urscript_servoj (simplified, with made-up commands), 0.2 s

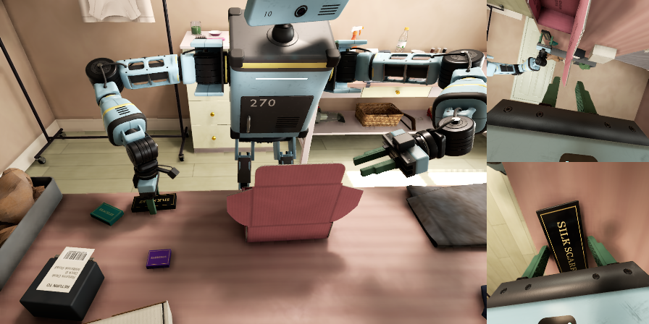R joints 123 82 -124 117 -102 67 -57, 373 -432 12, 1 -1 -100, 100 8 1, 74. L joints 135 51 -117 93 -6 49 95, 543 137 284, 3 -93 -37, 100 4 -4, 31. Torso joints 421. Base. Camera 1044 -178 687, -79 5 -61, 5 100 1
right: servoj([2.1504, 1.4299, -2.1625, 2.0497, -1.7826, 1.1618, -0.9891])
right: rq_move(84)
left: servoj([2.3507, 0.8831, -2.0454, 1.6191, -0.1076, 0.8552, 1.6536])
left: rq_move(184)
set_torso([0.421])
set_base([0.000, 0.000, 0.0000])

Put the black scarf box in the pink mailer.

right: servoj([2.1466, 1.4320, -2.1639, 2.0449, -1.7834, 1.1480, -0.9952])
right: rq_move(94)
left: servoj([2.3498, 0.8806, -2.0450, 1.6158, -0.1071, 0.8563, 1.6538])
set_base([0.000, 0.000, -0.0002])
